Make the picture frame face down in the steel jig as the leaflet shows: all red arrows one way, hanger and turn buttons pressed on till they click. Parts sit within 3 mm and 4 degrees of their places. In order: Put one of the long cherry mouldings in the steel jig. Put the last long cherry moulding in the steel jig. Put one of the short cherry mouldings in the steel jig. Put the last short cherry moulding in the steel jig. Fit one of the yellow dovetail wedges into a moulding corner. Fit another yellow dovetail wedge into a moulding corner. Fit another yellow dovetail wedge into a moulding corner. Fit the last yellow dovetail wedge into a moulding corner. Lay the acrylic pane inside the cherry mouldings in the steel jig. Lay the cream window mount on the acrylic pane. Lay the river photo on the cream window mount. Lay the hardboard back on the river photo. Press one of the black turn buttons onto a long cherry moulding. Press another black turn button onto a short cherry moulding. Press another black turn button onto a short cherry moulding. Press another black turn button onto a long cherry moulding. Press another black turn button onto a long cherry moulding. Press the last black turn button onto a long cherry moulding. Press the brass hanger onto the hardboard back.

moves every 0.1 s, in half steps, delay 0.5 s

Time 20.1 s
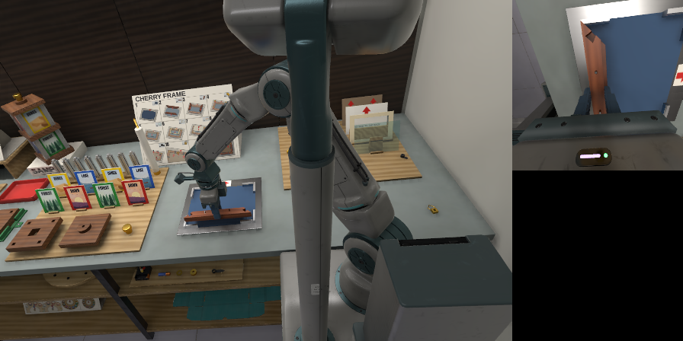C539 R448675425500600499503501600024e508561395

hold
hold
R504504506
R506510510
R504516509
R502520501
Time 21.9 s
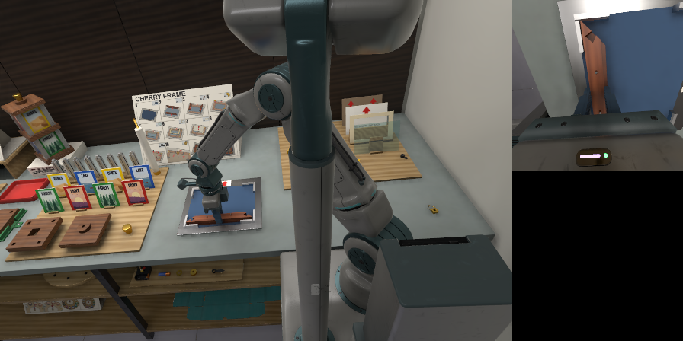C539 R449681426500600499503501600026e507563398

R502480501500500500514
R507460508500504500500
R528448532500514500500
R552450560500526500500
R571464586500536500500
R580478597500540500500
R585490602500542500500
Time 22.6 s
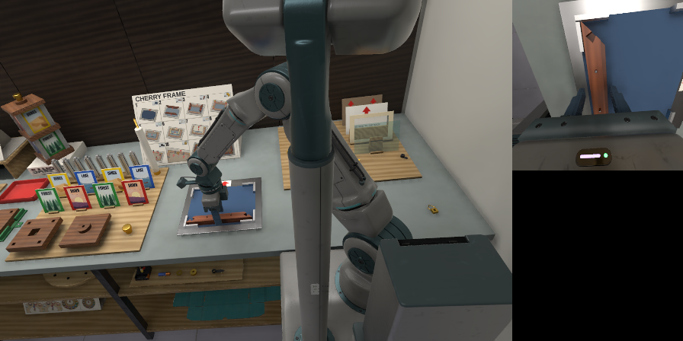C539 R449677427500600499504501600052e508561396

R586496605501544498500
R585498602501544498500
R585500602500544500500
R587500603500544500500
R587500603500544500500
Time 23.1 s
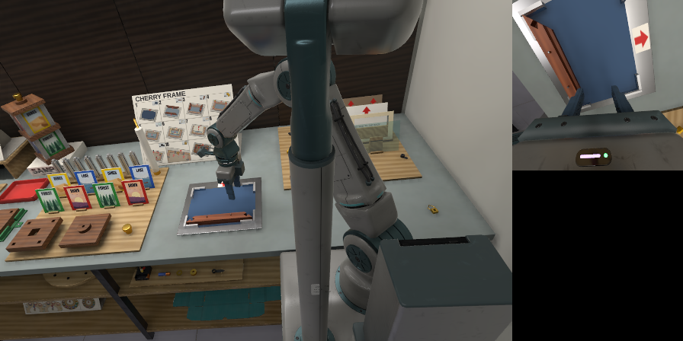C539 R468669448499600500535501594052e519558399

R585500602501544498500
R587500603501544498500
R587502603500544500500
R587502603500544500500
R587502603502542501500
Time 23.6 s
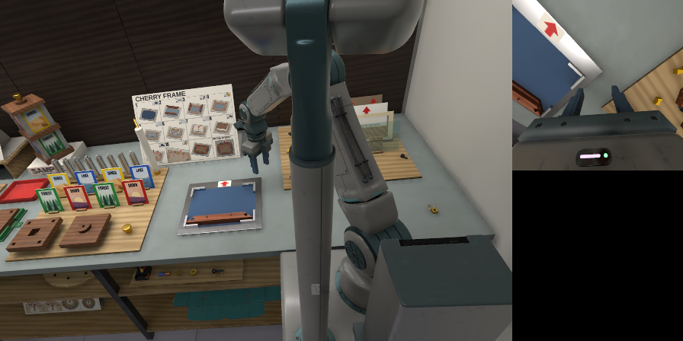C539 R491669475500600499570501572052e526563410

R583502601502542501500
R582506598501542498500
R575508590501538498500
R558512570500530500500
R542514549502522501500
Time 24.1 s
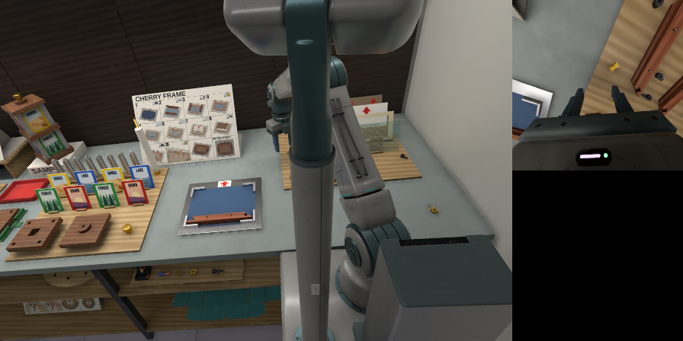C539 R514669502500600499592501538052e532574425

R522514527503512499500
R508512511
R501508503
R500506500500500500500
hold
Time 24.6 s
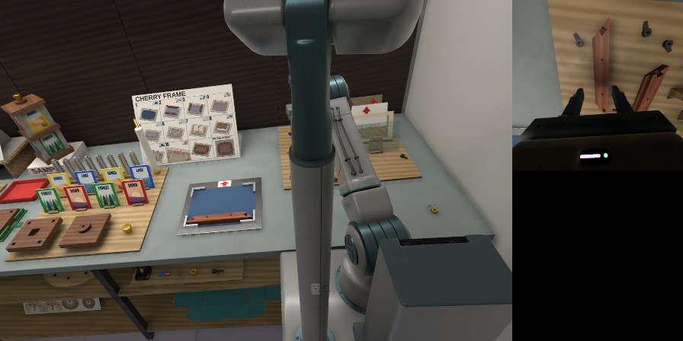C539 R532671523500600499600500508052e538592438

hold
hold
R500516500
R498532499
R498538499
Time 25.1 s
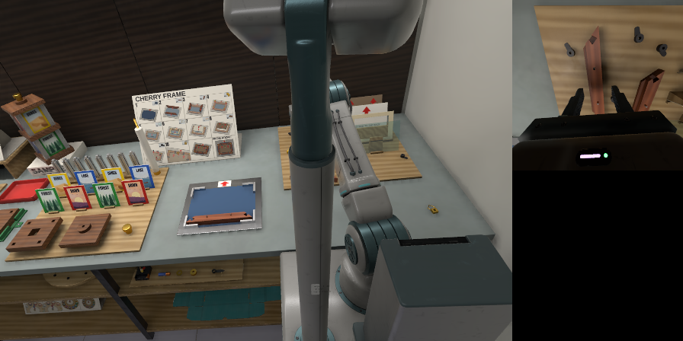C539 R533673525500600500600500506052e538594439

R500530500
R501518498
hold
hold
R500498500500500500460
R500500500500500500460
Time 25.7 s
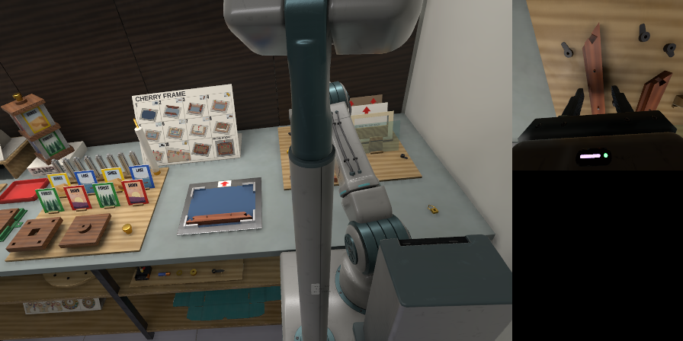C539 R533679525500600500600500506052e538596441

R500500500500500500460
R500500500500500500490
R500500500500500500490
R500500500500500500490
hold
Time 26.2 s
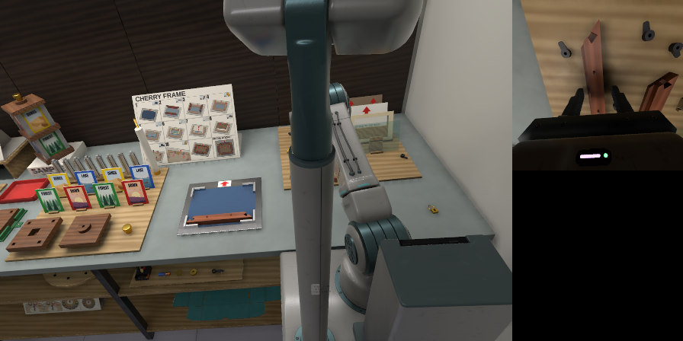C539 R533681524500600500600500506028e538596441

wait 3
R498480499
R492460494500496500500
R465450473500482500500
R433456447500466500500
R408472430500452500500
R397488420500446500500
R394498418500444500500
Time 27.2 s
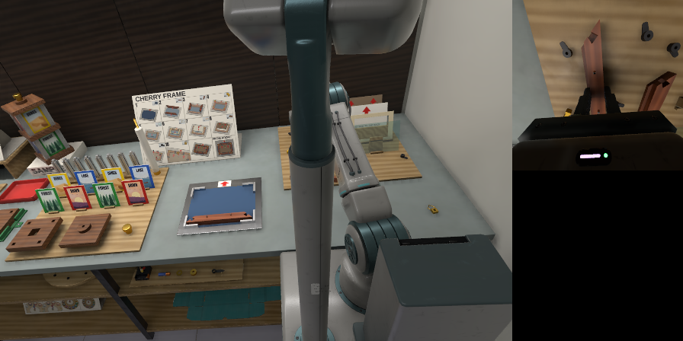C539 R532677524500600500600500507024e538594440

R392498417500444500500
R393498416498444499500e458466458
R393500416498446499500
R390500417500446500500
R392500417500444500500
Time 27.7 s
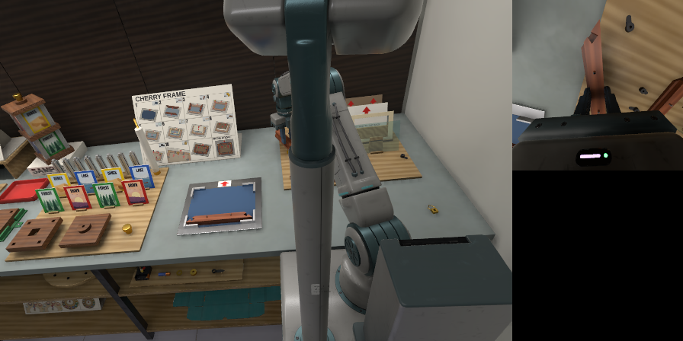C539 R509671506500600500588500548024e529579428

R393498416500444500500
R394498417500446500500
R397500420497446501500
R403504426497450501500
R425512441500460500500
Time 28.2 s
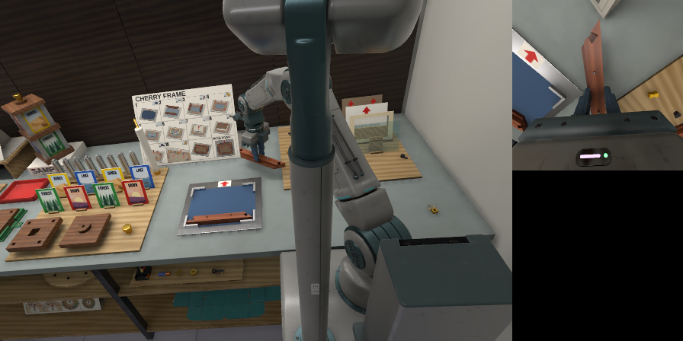C539 R479671484501600500553499585024e519572418

R447516459500474500500
R472518479499486502500
R490514493
R501508498
R500504500
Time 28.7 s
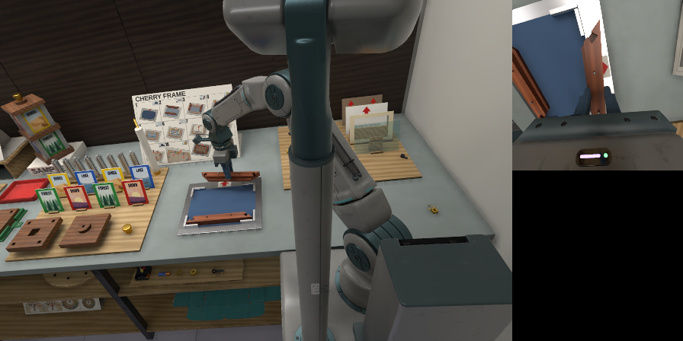C539 R453672465501600500509500600024e509572412

hold
hold
hold
hold
hold
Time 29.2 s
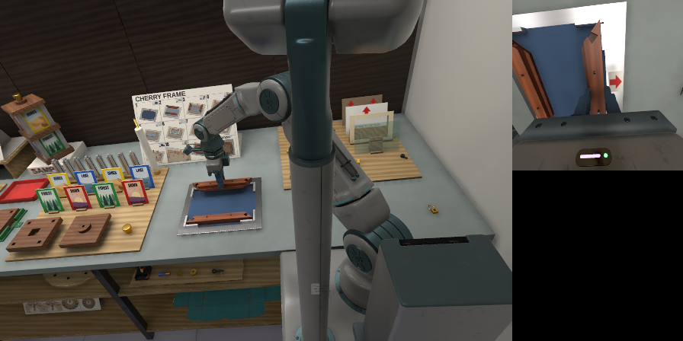C539 R450675462500600500503500600024e507573413

R501506498
R502514496501498498500
R502520496
R500522500500500500500
R501518503
R501512503
R500506500
hold
